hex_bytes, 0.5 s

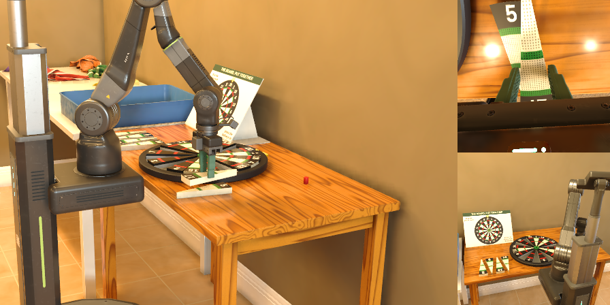R -55 617 1931, 0 100 0, 49 0 -87, 40. Base. Camera 700, 1 28 96, 100 -2 0

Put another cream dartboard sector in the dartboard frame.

8A81F57A28087FE685BA6800800800
